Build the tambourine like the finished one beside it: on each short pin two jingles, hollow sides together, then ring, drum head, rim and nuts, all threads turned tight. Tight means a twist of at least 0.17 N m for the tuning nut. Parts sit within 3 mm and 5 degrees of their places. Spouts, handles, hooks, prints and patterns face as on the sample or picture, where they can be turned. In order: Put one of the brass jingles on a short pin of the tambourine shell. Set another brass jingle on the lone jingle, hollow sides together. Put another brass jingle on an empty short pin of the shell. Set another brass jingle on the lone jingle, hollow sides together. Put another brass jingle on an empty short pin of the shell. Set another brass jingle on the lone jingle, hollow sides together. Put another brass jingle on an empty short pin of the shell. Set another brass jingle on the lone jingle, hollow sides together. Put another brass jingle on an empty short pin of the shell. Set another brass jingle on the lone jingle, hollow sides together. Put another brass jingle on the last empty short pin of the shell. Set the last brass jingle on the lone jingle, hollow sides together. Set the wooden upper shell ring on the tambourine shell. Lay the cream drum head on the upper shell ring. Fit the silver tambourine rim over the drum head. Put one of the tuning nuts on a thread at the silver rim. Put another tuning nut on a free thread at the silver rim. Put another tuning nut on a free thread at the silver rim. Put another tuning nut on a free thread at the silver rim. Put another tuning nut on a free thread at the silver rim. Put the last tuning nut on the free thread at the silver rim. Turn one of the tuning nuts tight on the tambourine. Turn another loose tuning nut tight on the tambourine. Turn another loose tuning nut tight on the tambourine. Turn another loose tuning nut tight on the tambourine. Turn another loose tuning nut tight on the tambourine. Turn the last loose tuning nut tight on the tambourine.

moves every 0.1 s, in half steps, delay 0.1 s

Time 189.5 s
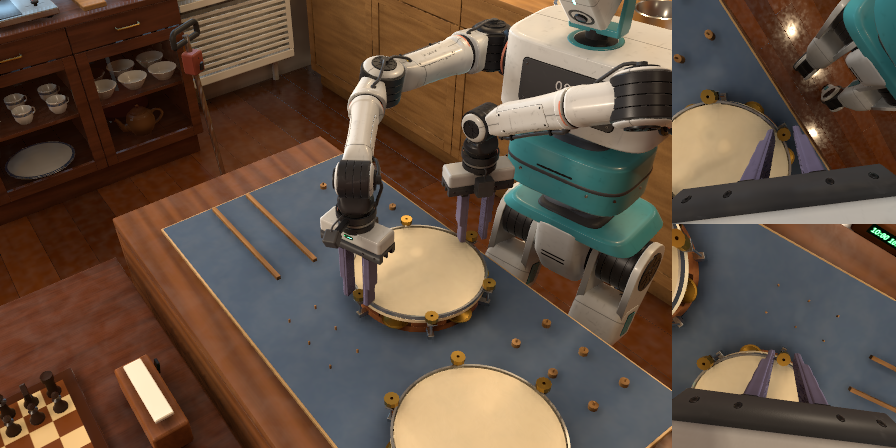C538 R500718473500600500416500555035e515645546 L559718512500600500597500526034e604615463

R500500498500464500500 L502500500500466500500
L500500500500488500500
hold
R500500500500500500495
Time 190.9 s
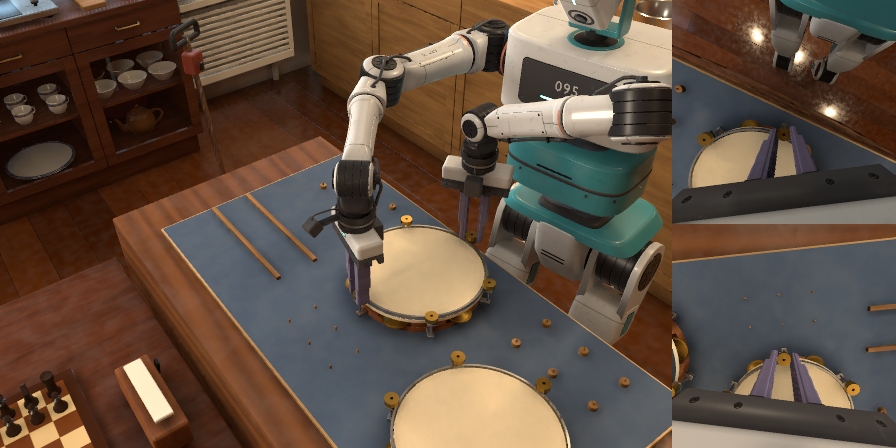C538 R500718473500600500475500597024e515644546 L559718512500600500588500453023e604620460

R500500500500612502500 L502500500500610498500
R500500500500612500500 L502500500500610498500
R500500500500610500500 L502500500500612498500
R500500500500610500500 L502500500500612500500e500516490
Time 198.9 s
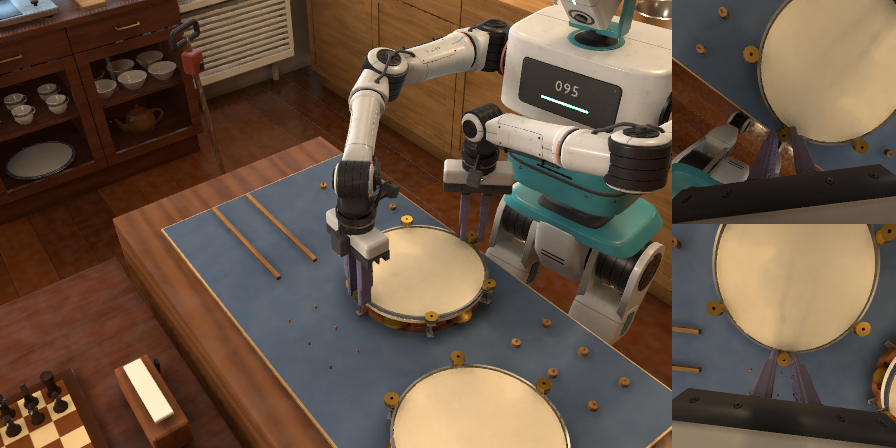C538 R500718473500600500546500411023e516641545 L559718512500600500403500525023e604635454

R498500500500612502500 L502500502500612498500
R498500500500612500500e505486497 L502500502502612498500e500506498
R498500500500612500500 L502500502502612498500
R498500500500610500500 L502500500500610500500
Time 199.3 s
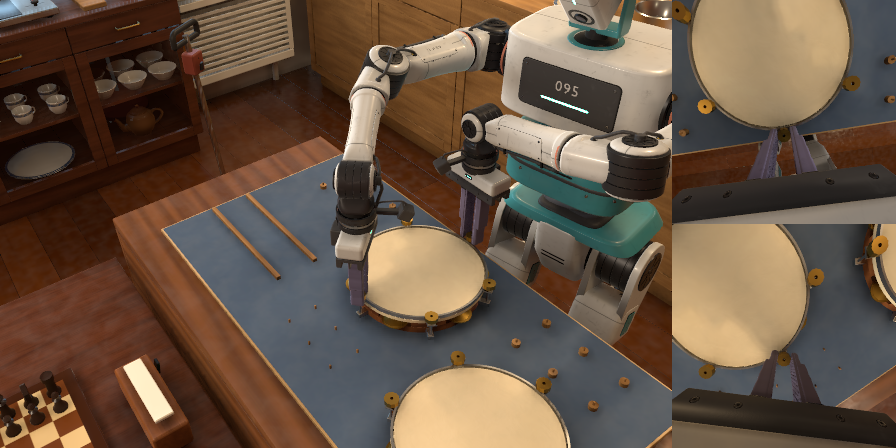C538 R500718473500600500465500406023e517639545 L559718512500600500454500589023e604638453

R500500500500610500500 L502500500500610500500
R500500500500608500500 L502500500500608500500
R500500502502590500500 L502500500500590500500
R500500502502562500511 L502500500500562500511
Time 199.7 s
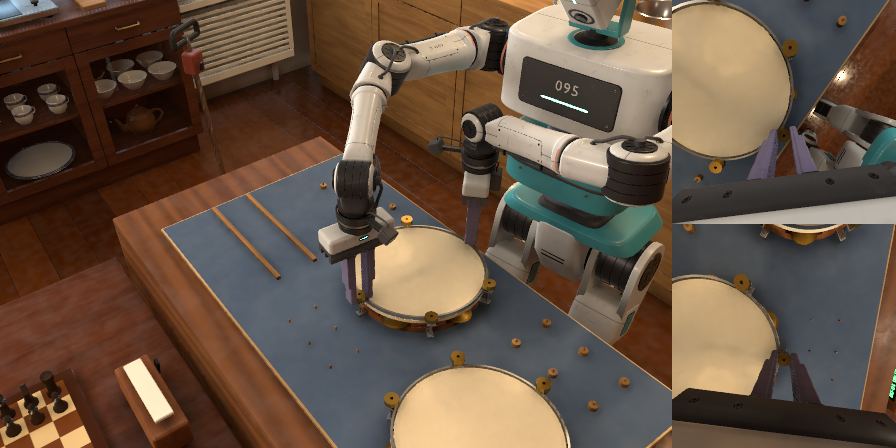C538 R500718473500600500408500462023e517637545 L559718512500600500534500594023e604640452

R500500502500512500500 L502500500500514500500
R500500500500466500500 L502500500500466500500
R500500500500430500500 L502500500500428498500
R502500500500408500500 L502500500500406498500e499486504
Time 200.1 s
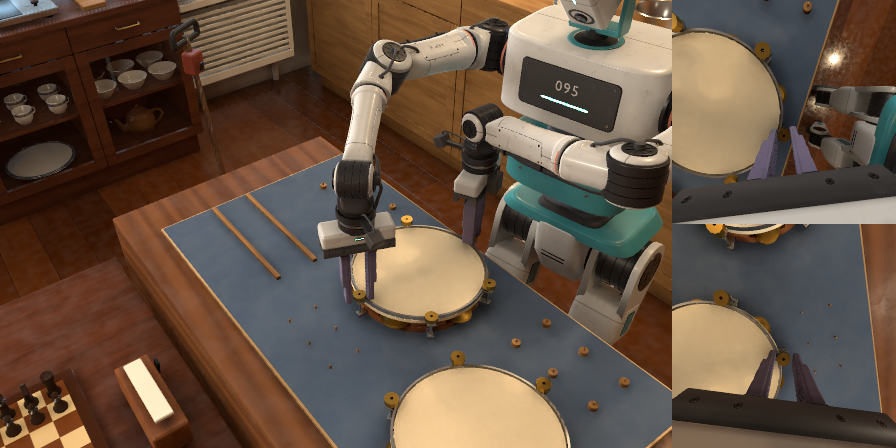C538 R500718473500600500403500475034e517637544 L559718512500600500547500588023e604640452

R500498500500400500500 L500498498500398500500
R500498500500398500500 L500498500498398500500
R500500500500396500500 L498500500500398500500
R500502500500396500500 L498500500500396500500
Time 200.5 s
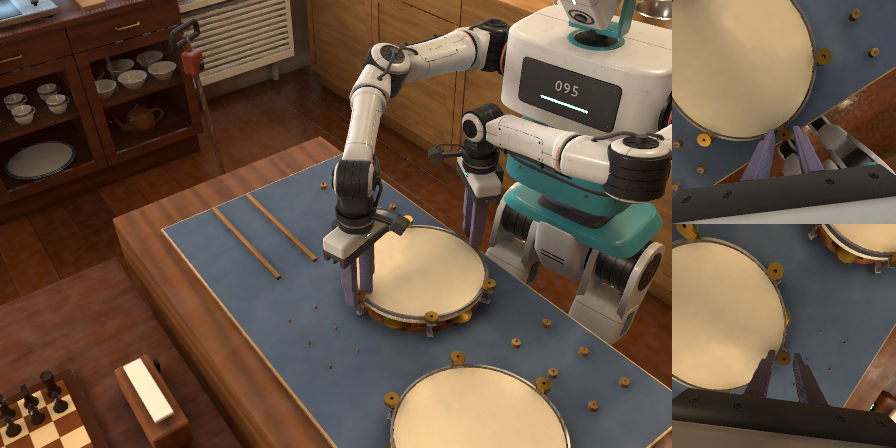C538 R500718473500600500444500417034e517639545 L560718512500600500477500597034e604638453

R500500500500398500500 L500500500500396500500
R500498500500398500500 L502500500500398500500
R500500500500398500500 L502500500500398500500
R498500500500398500500 L500500500500398500500e502484502
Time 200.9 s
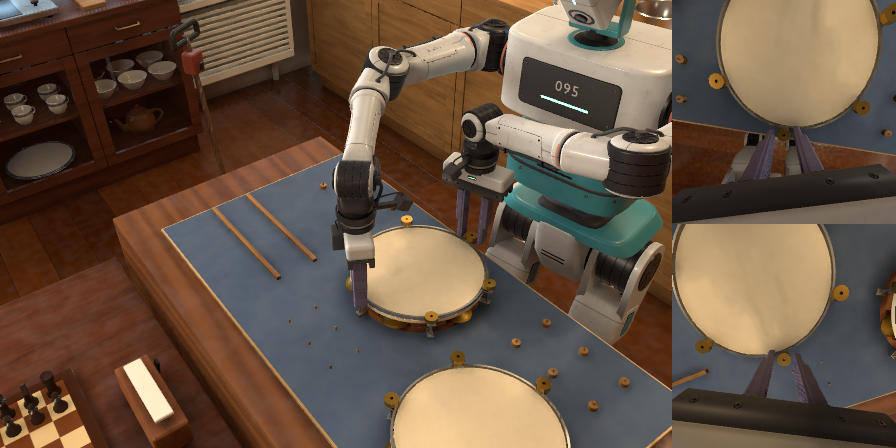C538 R500718473500600500517500402034e516640545 L560718512500600500415500553034e604636453

R500500500500398500500 L498500500500398500500
R500500500498398500500 L500498500500398500500
R500500500500398500500 L500500500500398500500
R500500500500398500500 L500500500500398500500
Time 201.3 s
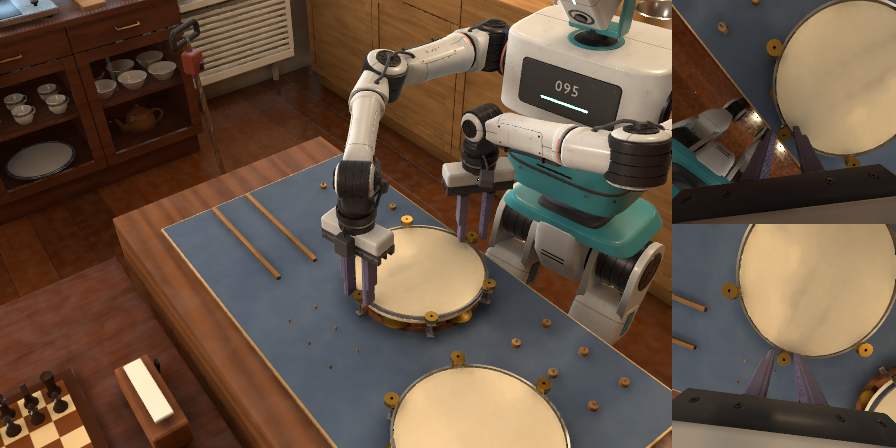C538 R500718473500600500581500441034e516642545 L560718512500600500402500480034e604633454

R500500500500398500500 L500500500500398500500
R500500500500398500500e500498502 L500500500500398500500e501480506
R500500500500398500500 L500500500500398500500
R500498500500398500500 L500498500500398500500
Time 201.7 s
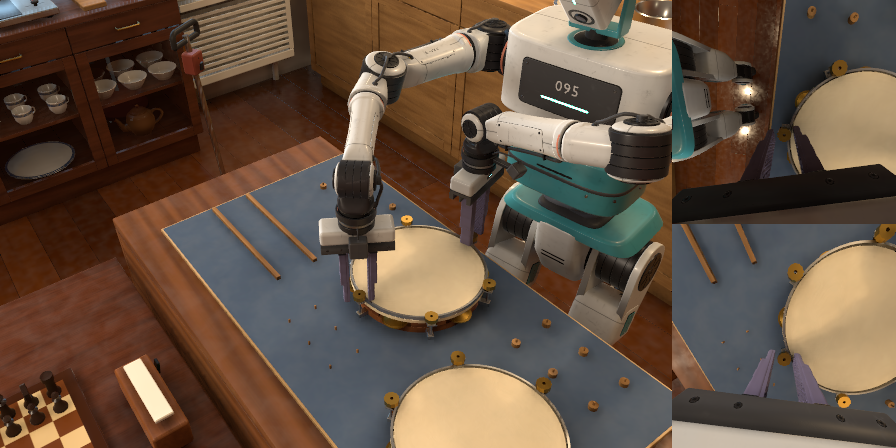C538 R500718473500600500599500514034e516642546 L560718512500600500444500417034e604630455

R500500500500398500500 L500498500500398500500
R500500500500396500500 L500500500500398500500
R502500500500396500500 L500500500500398500500
R500500500500402500479 L500500500500400500479e502476511
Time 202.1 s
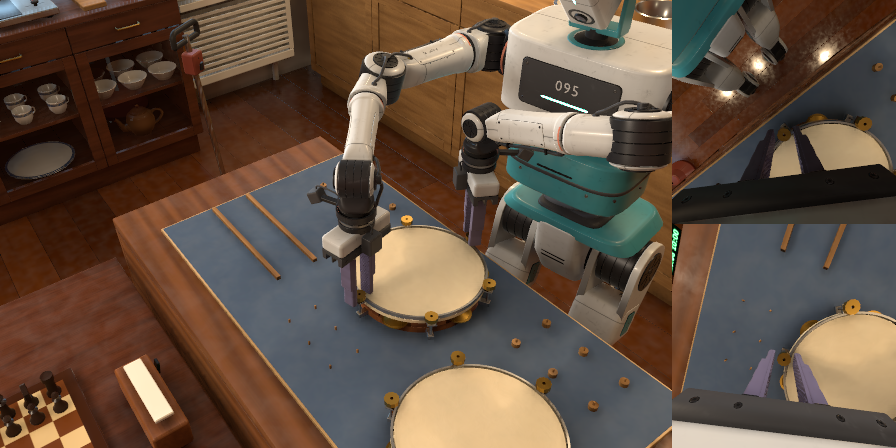C538 R500718473500600500562500579034e515643546 L560718512500600500517500401034e604627456

R500500500500418500500 L500500500498418500500
R500500500500440500500 L500498500500440500500
R500498500502468500500 L500500500500468500500
R500500500 L500500500500490500500
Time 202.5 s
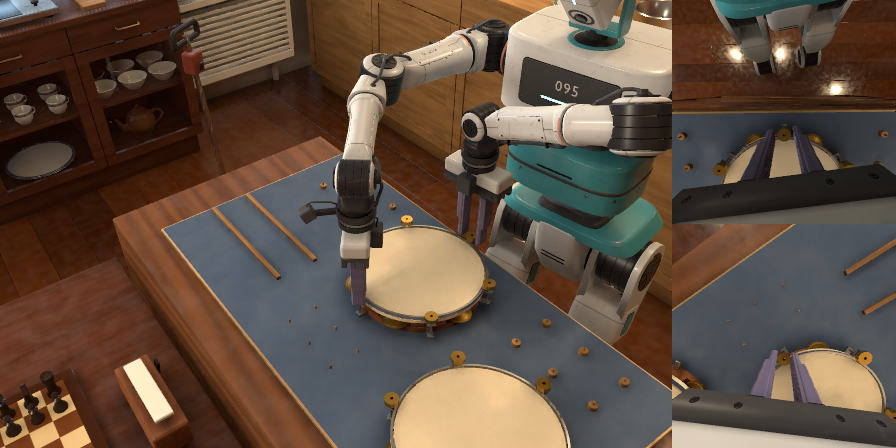C538 R500718473500600500505500600024e515644546 L560718512500600500570500429026e604623458

R500500500500498500500
L500500500500500500500
hold
hold
R500500500500522500500 L500500500500522500500
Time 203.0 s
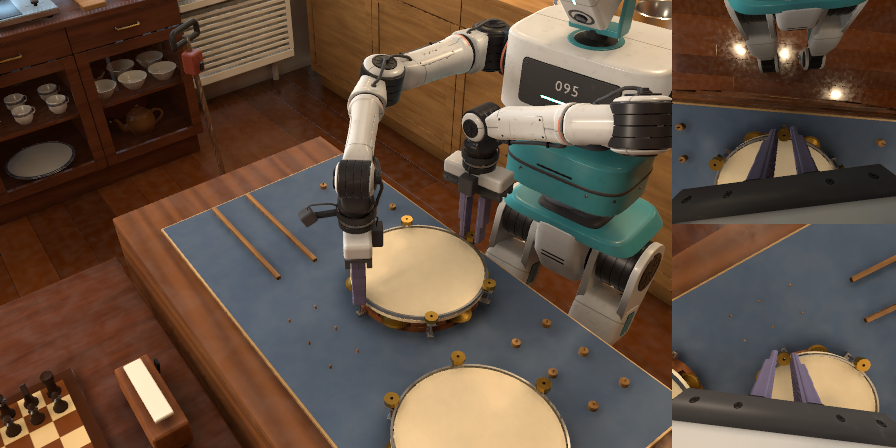C538 R500718473500600500500500600024e515644546 L560718512500600500574500432024e604622458

R500500500500548500500 L500500500500546500500
R500500500500572500500 L500500500500572500500
R500502500500590500500 L500502500500590500500
R500502500500598500500 L500502500500598500500
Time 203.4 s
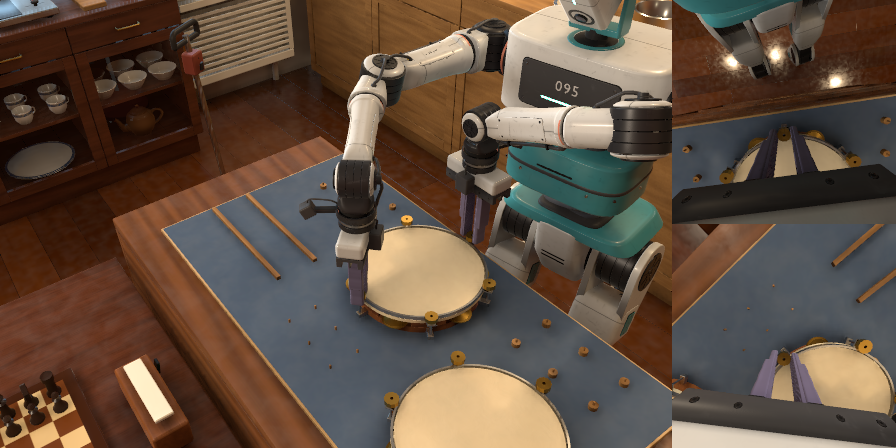C538 R500718473500600500532500595024e515644546 L560718512500600500549500413024e604625457

R500502500500600500500e502490498 L500502500500600500500
R500504498500600500500 L500504502500600500500
R500504498500600500500 L500504502500600500500
R500504498500600500500 L500506502500600500500
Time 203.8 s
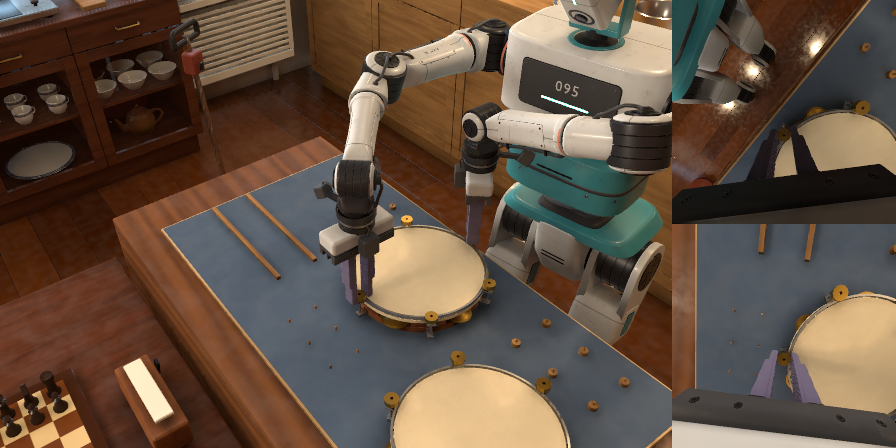C538 R500718473500600500588500548024e516642545 L560718512500600500477500403024e604629456

R500506498500600500500 L500506502500602498500
R500506498500602500500 L500506502502602498500e498512498
R500506498500602500500 L500506502502600498500
R500506498500600500500 L500506502502600500500
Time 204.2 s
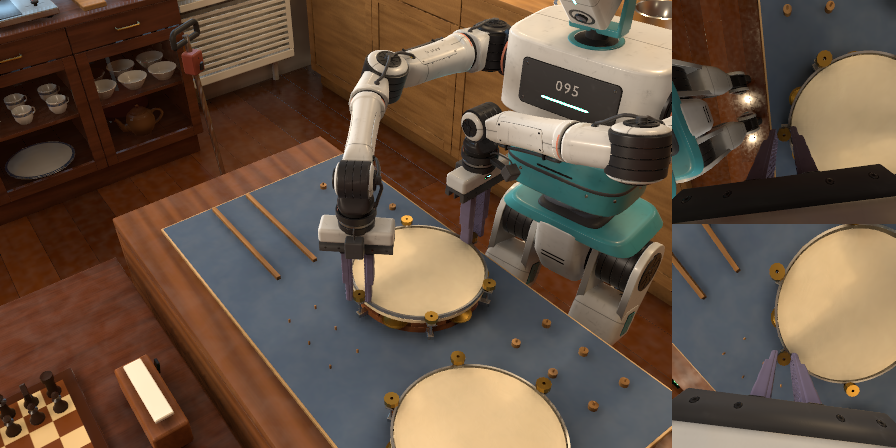C538 R500718473500600501597500475024e516642545 L560718512500600499417500445024e604632455

R500506498500600502500 L500506502502600500500
R500504498500602502500 L499506504502600498500
R502504500498602500500 L499506504500602498500
R502504498498600500500 L500506502500602500500
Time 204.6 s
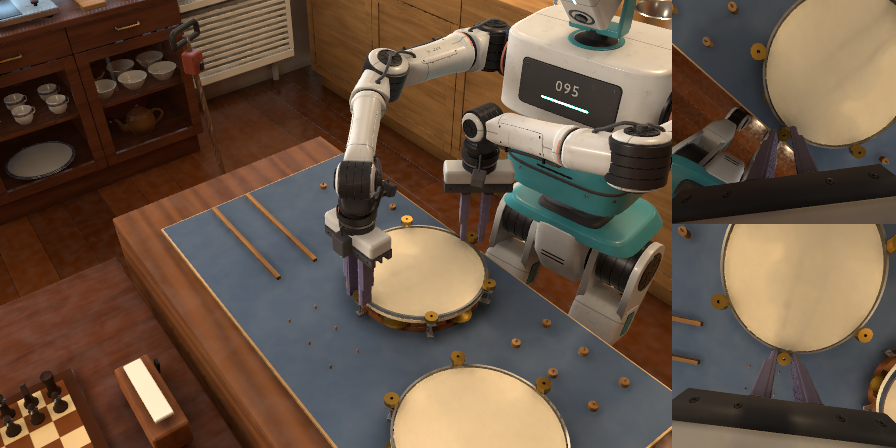C538 R500718473499600501554501416024e516641545 L559718512500600500401500516024e604635454

R502502498500598498500 L500504502502598500500
R500502498500582498500e505492495 L498504500502580500500
R500502498500562500500 L498502500500558500500
R500502498500534500500 L498502502500534500500
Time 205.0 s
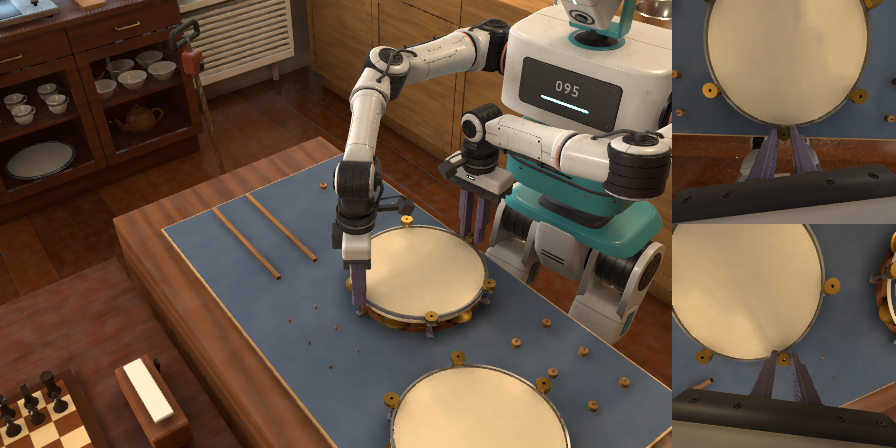C538 R500718473500600500489500401025e517640545 L560718512501600500434500575022e604638453

R500502498500512500500
hold
hold
R498502498498500500512 L498502502500502502514
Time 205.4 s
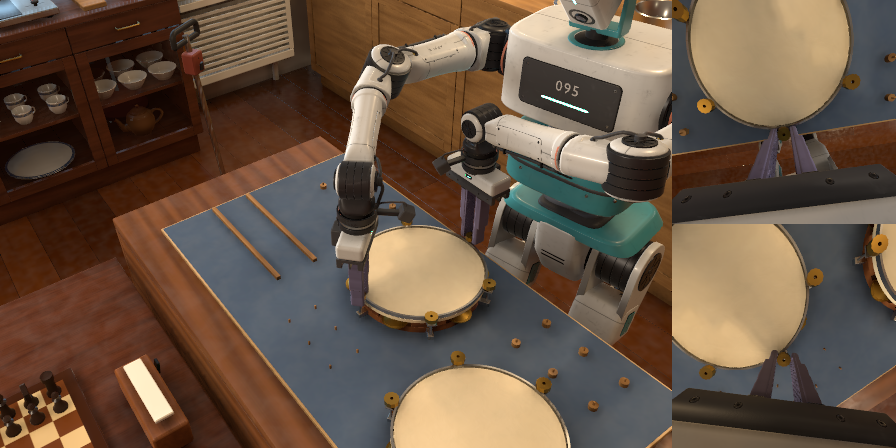C538 R500718473500600501474501403024e517639545 L560718512501600500446500584022e604638453

hold
hold
hold
R500502500500500500500
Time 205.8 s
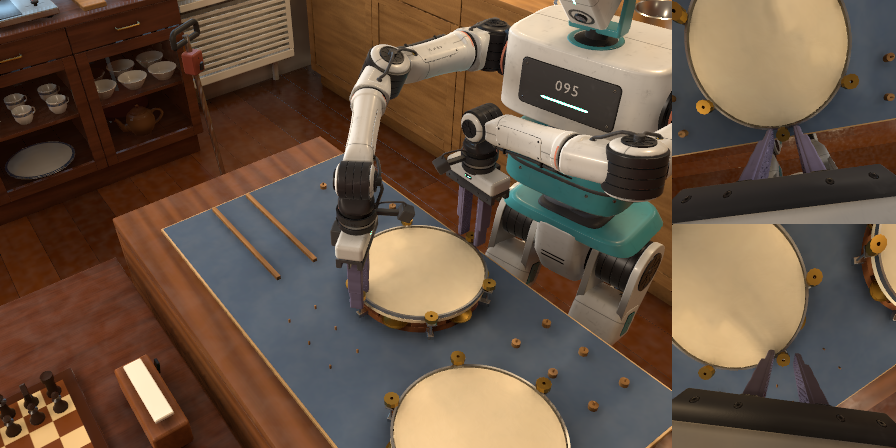C538 R500719472500600500474500403036e517639545 L559718513500600500446500584036e603638453

hold
R500494502500496500508 L500496500500496500508
R503474507500478500500 L497474493500478500500
R509454516500456500500 L492454482500456500500
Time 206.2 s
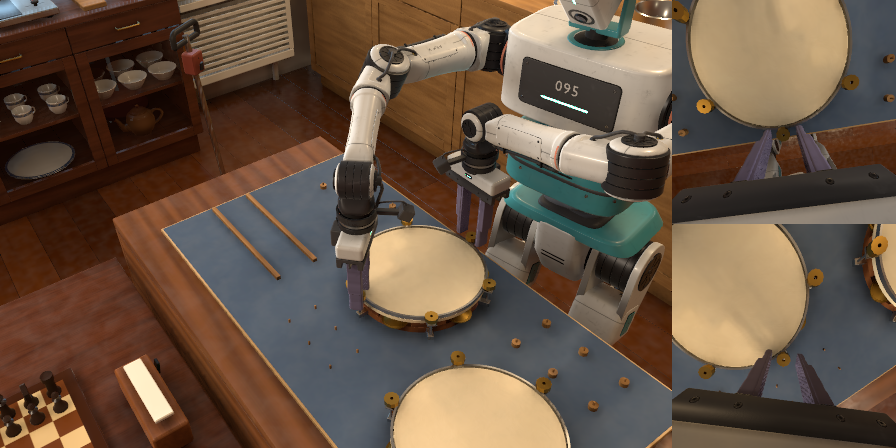C538 R500718473500600500477500403044e517639545 L559717512500600500444500583044e603638453

R523462544500434500500 L477464456500434500500e517472489
R534484574500416500500 L463486428500418500500
R541498589500406500500 L457498412500410500500
R546500593500400498500 L454500407500404500500
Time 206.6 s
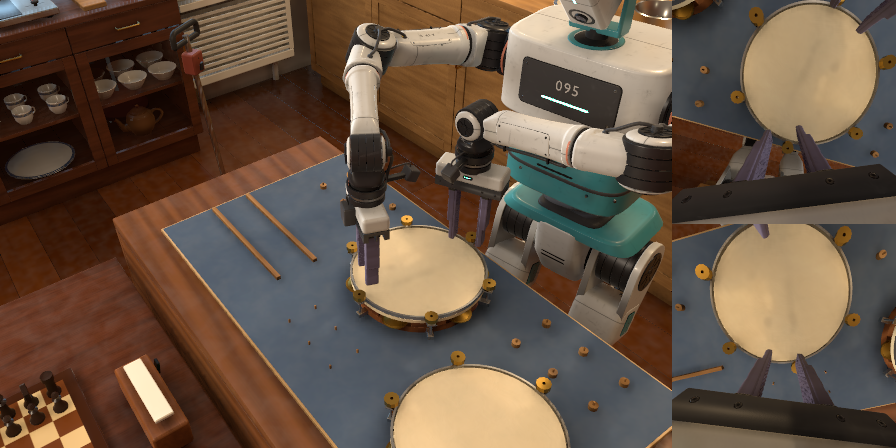C538 R506712484499600500530500405044e511633556 L554711501500600500410500543044e607633451

R550500596502398498500 L454500405500402500500
R548500597502398498500 L452500405500402500500
R548500597502398498500e483498582 L452500405500402500500
R548502597502398498500e489496582 L452502405498402500500
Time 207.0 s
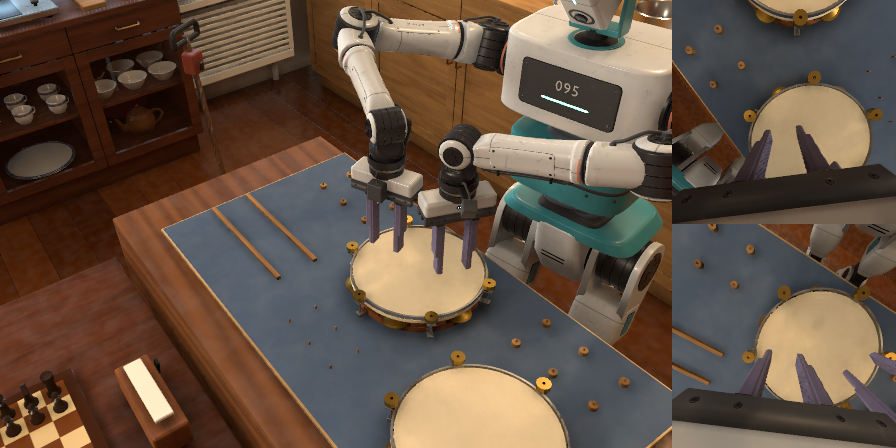C538 R516711505499600499588500452044e504631576 L543711480501600501404501471044e610634447

R548502595502398498500 L454502407498404502500
R545502588502400498500 L458502414498404502500
R534506567502400500500 L468504435498402500500
R521512542502402500500 L478512460498404500500e489500514
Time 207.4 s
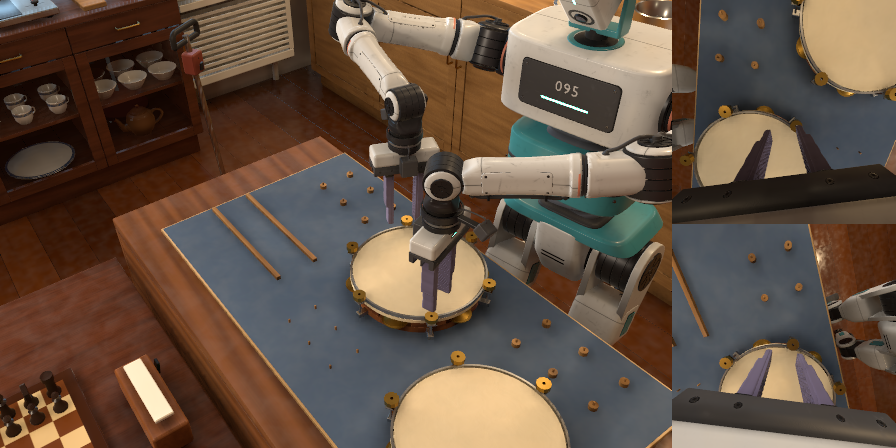C538 R526711524499600499597501525044e502632593 L534711461501600501449501414044e608636449

R510512521502432498500 L490510481498436502500
R503504507502472498500 L495504493498476502500
hold
hold
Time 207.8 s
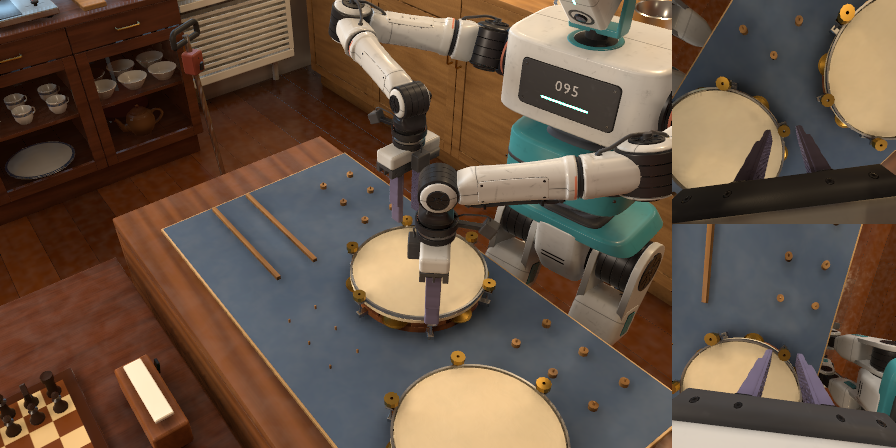C538 R527713528500600500579500562044e502634598 L532713457500600500485500401044e606636451

R500502500
L500498500500500500500
hold
hold
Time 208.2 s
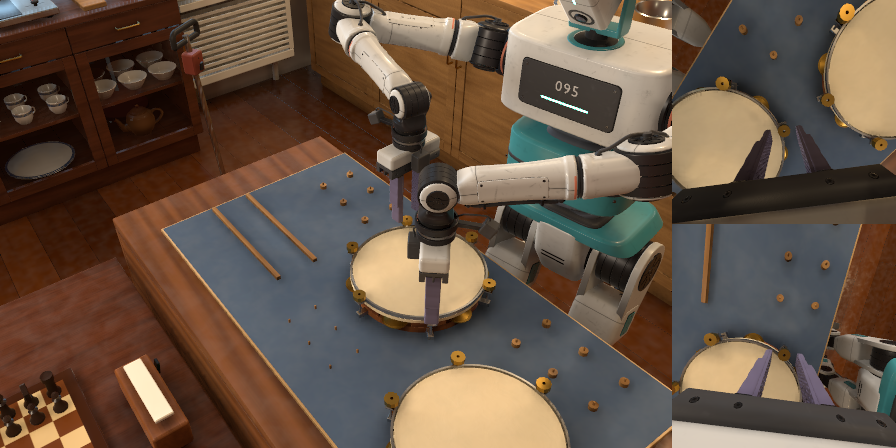C538 R527713528500600500579500561044e502634597 L532713457500600500485500401044e606636451

R500512500500500500492 L500512500500500500492
R502522500 L500524500500502500500
R502526500500502498500 L500528500
R500520500 L500522500
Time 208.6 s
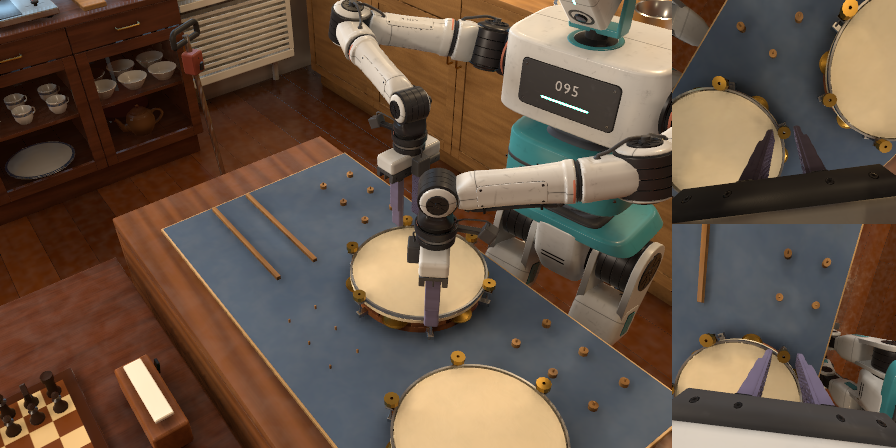C538 R528716528500600500579500561044e501635597 L532716457500600500484500401036e606637451

R500512500e500496500 L500512500
Re500496500 L500504500
hold
R500500500500500500477 L500500500500500500477
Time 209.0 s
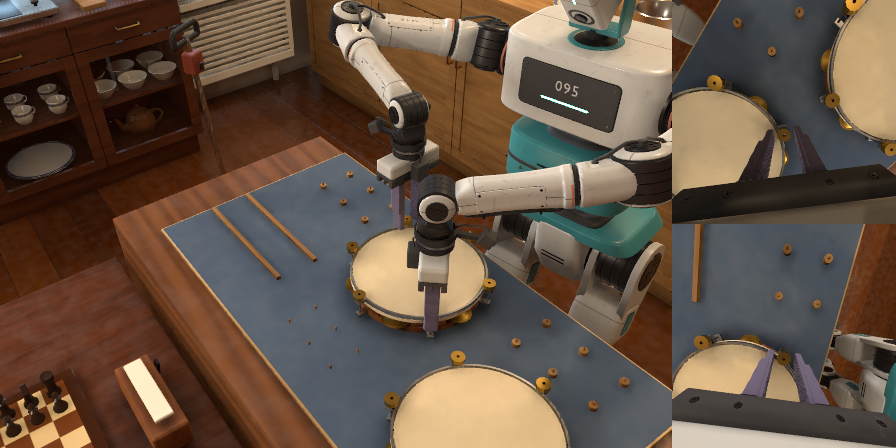C538 R528718528500600500580499561036e501635596 L532718457500600500484500401036e606639451

hold
hold
hold
hold
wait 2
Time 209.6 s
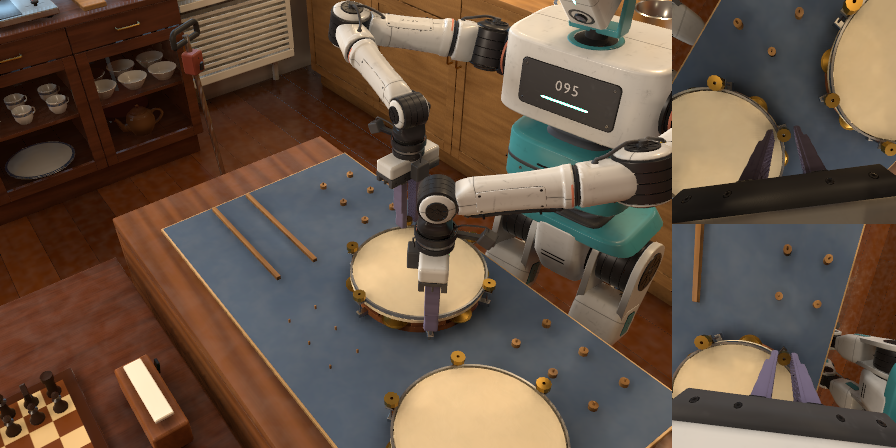C538 R528718528500600500579499561023e501636596 L532718457500600500484500401036e606639451

hold
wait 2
R500500502500504500500 L500500500500504500500
R500500500500522500500 L500500500500522500500
R500500500500542500500 L500500500500540500500
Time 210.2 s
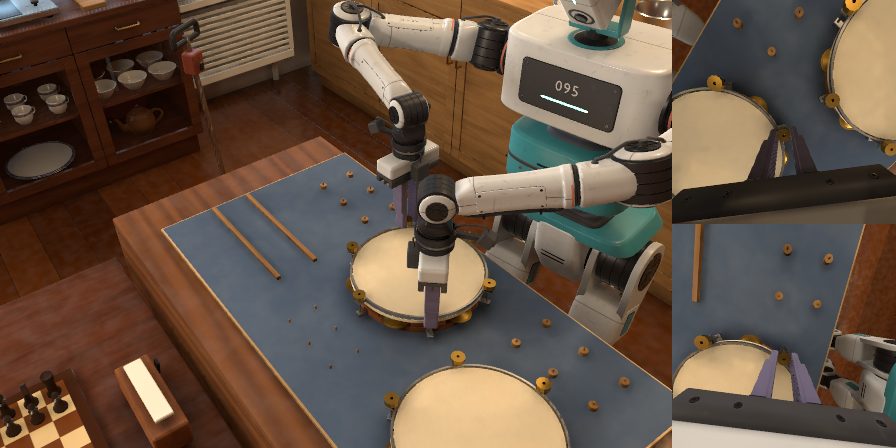C538 R528718528500600500580500560023e501636597 L532718457500600500483500401022e606639451

R500500500500534500500 L500500500500532500500
L500500498500514500500
hold
hold
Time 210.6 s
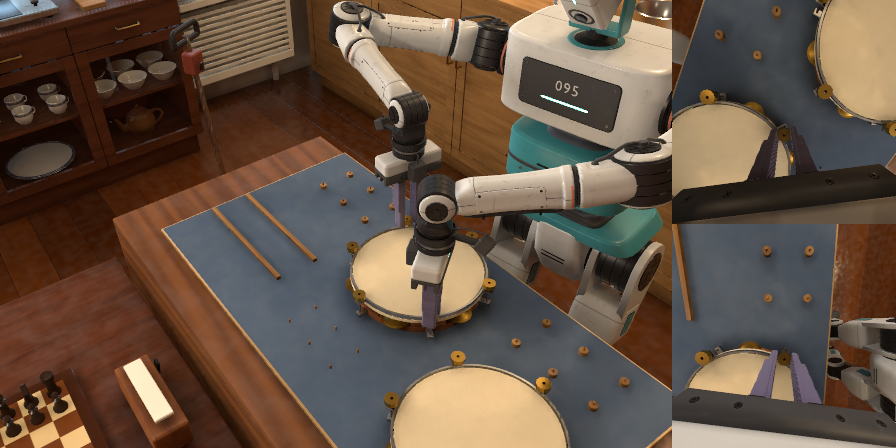C538 R528718528500600500590500544024e501636597 L532718457500600500465500406022e606639450

R500500500500502500512 L500500500500502500514
hold
hold
hold
R500500500
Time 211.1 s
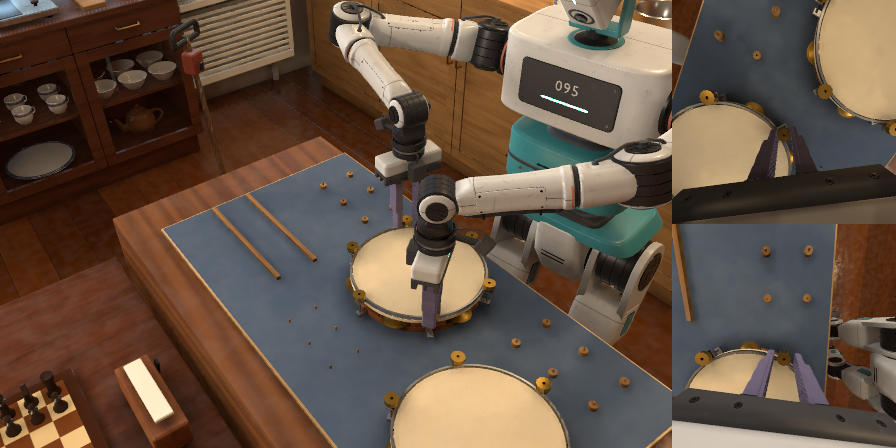C538 R528718528500600500590500543036e501636597 L532718457500600500465500406030e606639450

hold
R500486500 L500486500
R500462502 L500462500
R497440512500500500528 L512440494500500500528
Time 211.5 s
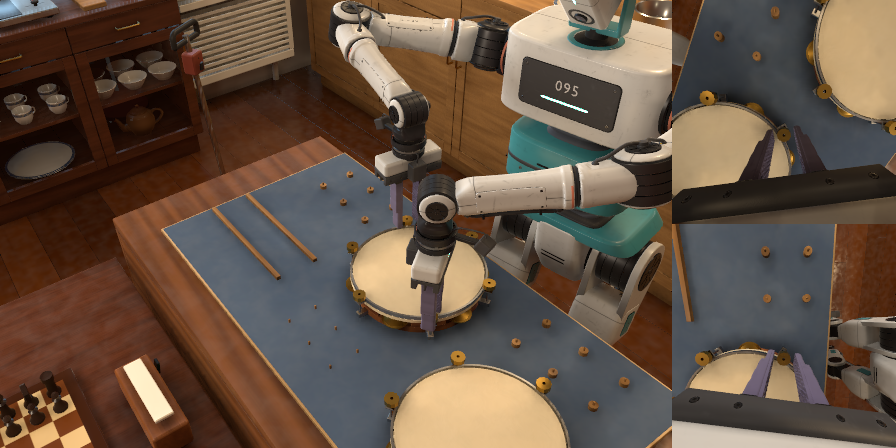C538 R528717528500600500590500543036e501635597 L532717457500600500464500407036e606639450

R489430528e511472540 L529430488
R483436545 L547434482
R480450561 L559448477
R479460567 L564460472
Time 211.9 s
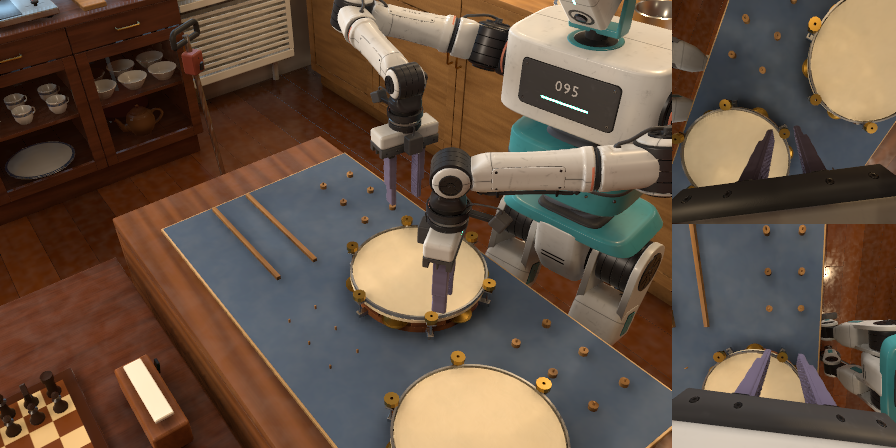C538 R525704534500600499590500543059e504631606 L538704454500600500464500407039e612631446

R476464568 L566466472
R478468559 L559470477
R485476546 L543476481
R492486527 L525486487
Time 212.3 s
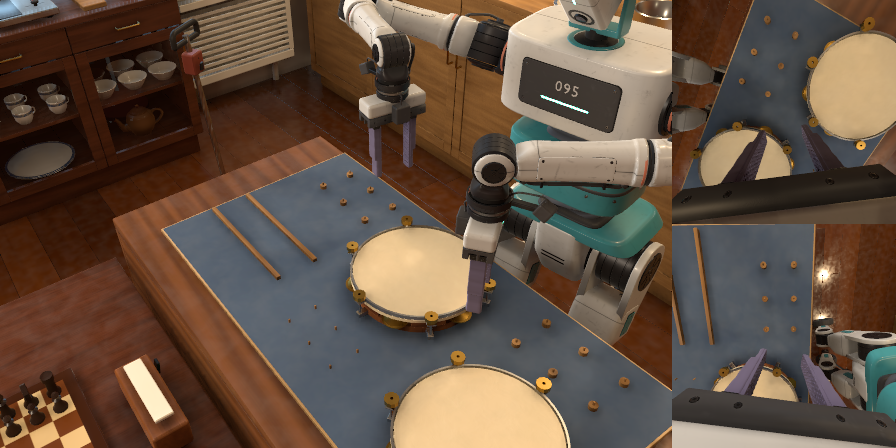C538 R521696548500600499590500543064e508634622 L551696449500600500464500407064e626626439

R493496511 L512494494
R498500502
hold
R500500500
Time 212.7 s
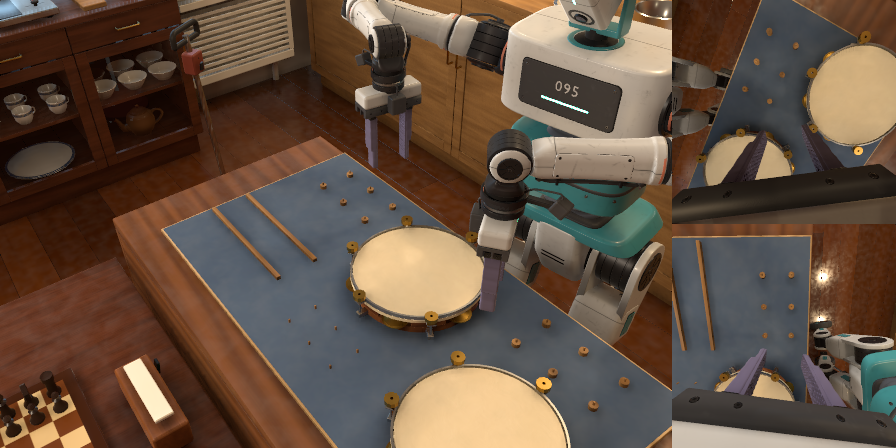C538 R519694551500600500590500543064e509635625 L555694447500600500464500407064e629625438

hold
hold
hold
hold
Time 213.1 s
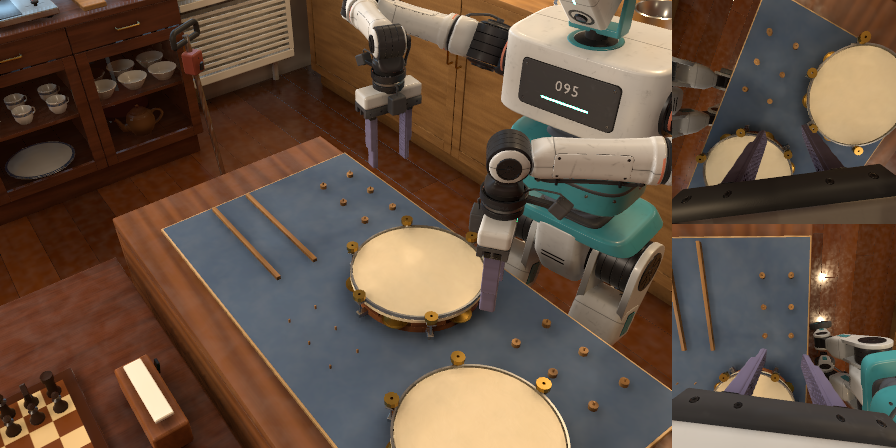C538 R519694551500600500590500543064e509635625 L555694447500600500464500407064e629625438

hold
hold
hold
hold
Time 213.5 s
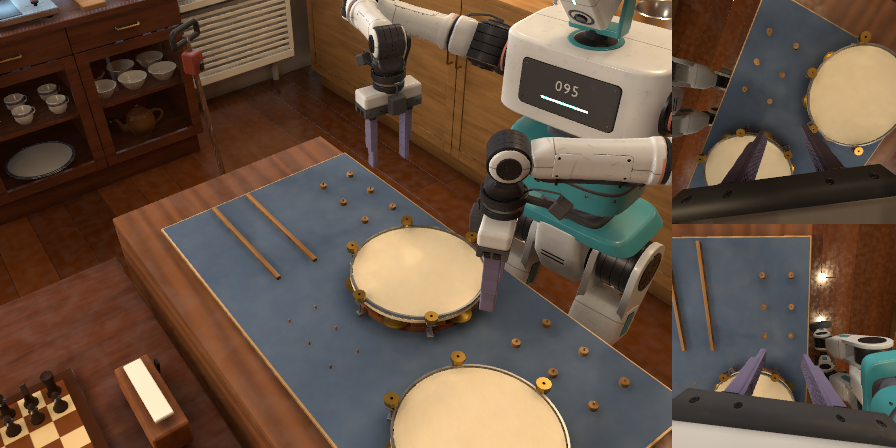C538 R519694551500600500590500543064e509635625 L555694447500600500464500407064e629625438

done
